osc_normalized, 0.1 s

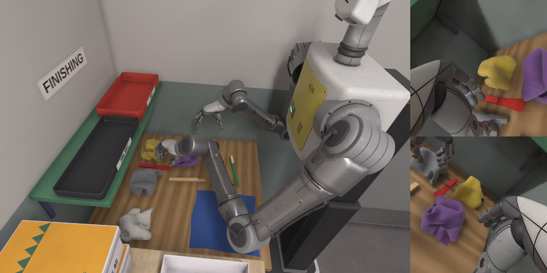R 414 -258 158, 0 0 -100, 100 0 0, 104, tips 9 -10 133, 25 112 135, 7 113 135, -11 113 131. L 583 -55 122, 29 2 -96, -71 67 -20, 34, tips 14 -24 134, 25 -75 136, 6 -75 135, -11 -76 131. Base. Camera 395 632 885, 3 -75 -66, -100 -8 4

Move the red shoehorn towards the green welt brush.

[0.000, 0.000, 0.000, 0.000, 0.000, 0.000, -1.00, 0.000, 0.000, 0.000, 0.000, 0.000, 0.000, 0.000, 0.000, 0.000, 0.000, 0.000, 0.000, 0.039, -0.038, -0.033, 0.018, -0.018, -0.089, 0.43, 0.001, 0.045, 0.013, 0.000, -0.015, 0.009, 0.000, -0.008, 0.006, 0.000, 0.000, 0.000, 0.000, 0.000, 0.000]
